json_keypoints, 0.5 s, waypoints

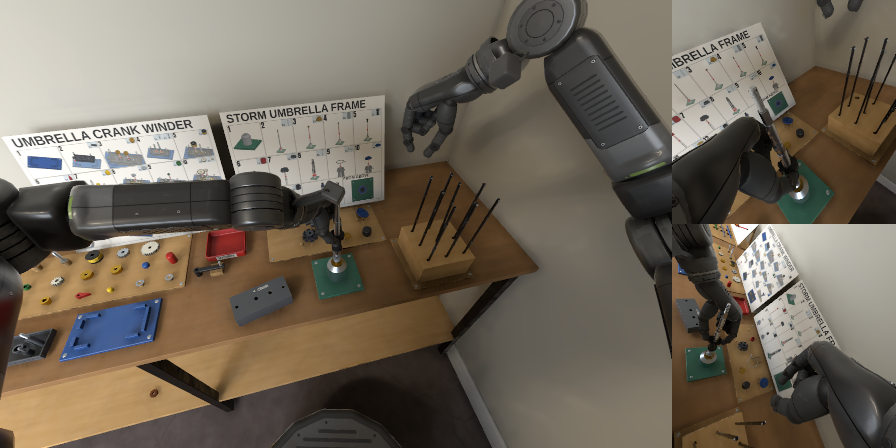R 549 -143 317, 0 0 -100, 50 86 0, 7, tips 15 31 125, 15 63 126, 6 43 74, -10 40 66, -22 39 60. L 469 9 166, -5 -39 -92, -99 14 -1, 13, tips 15 -28 124, 16 -67 125, 6 -45 63, -10 -43 56, -22 -42 51. Base. Head 1 44. Camera 111 1 593, 67 1 -74, 2 -100 0
{"right": {"points": [548.9, -143.3, 437.0, 542.4, -154.5, 316.9, 555.9, -131.5, 317.0], "thumb": [15.2, 31.1, 124.6], "index": [15.4, 62.5, 126.0], "middle": [6.3, 43.1, 74.4], "ring": [-9.7, 40.3, 65.8], "little": [-21.6, 39.0, 59.6]}, "left": {"points": [474.4, 56.6, 276.0, 452.3, 11.5, 165.8, 484.9, 7.0, 166.0], "thumb": [15.2, -27.8, 124.2], "index": [15.6, -66.9, 125.0], "middle": [6.4, -44.6, 62.9], "ring": [-9.8, -42.9, 55.5], "little": [-21.7, -41.7, 50.8]}, "base": [0.0, 0.0, 0.000], "head": [0.019, 0.766]}

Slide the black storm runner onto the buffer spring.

{"right": {"points": [548.8, -143.3, 437.0, 542.3, -154.5, 316.9, 555.8, -131.5, 317.0], "thumb": [15.1, 31.2, 124.6], "index": [15.3, 62.4, 125.9], "middle": [6.3, 43.1, 74.6], "ring": [-9.8, 40.3, 65.4], "little": [-21.4, 39.0, 59.7]}, "left": {"points": [474.2, 56.4, 262.9, 451.3, 11.4, 152.6, 486.0, 6.6, 152.9], "thumb": [15.2, -25.8, 124.2], "index": [15.6, -68.0, 125.1], "middle": [6.4, -44.6, 62.8], "ring": [-9.9, -43.1, 55.2], "little": [-21.3, -41.7, 50.8]}, "base": [0.1, 0.1, 0.000], "head": [0.017, 0.765]}
